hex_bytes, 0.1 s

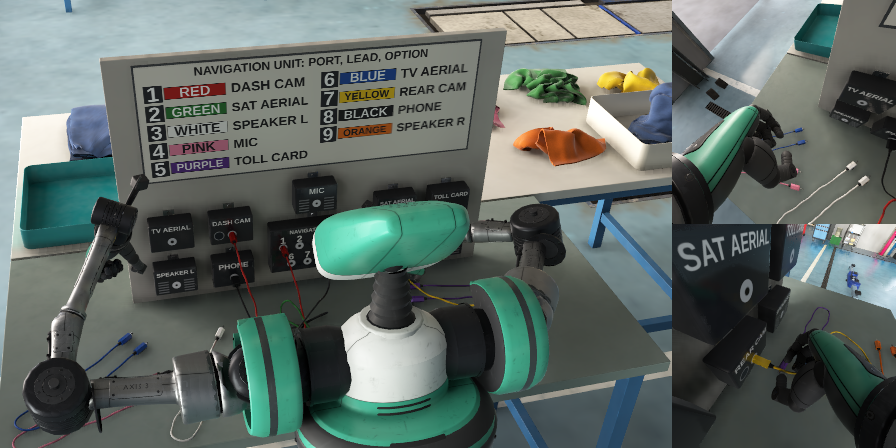R 185 1205 1558, -14 89 43, 95 0 31, 10, tips 18 29 107, 18 65 108, 7 44 74, -10 40 66, -21 39 59. L -371 1025 1296, 37 91 21, 88 -26 -40, 12, tips 17 -28 107, 17 -66 108, 6 -44 75, -10 -40 66, -22 -39 59. Base. Camera 1272, 2 57 82, 100 -3 0

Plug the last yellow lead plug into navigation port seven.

7F68007F6800800800E58800800800800800800800800800800800800800800800800800800800800800E0D800800800800800800800800800800800800800800800800800800
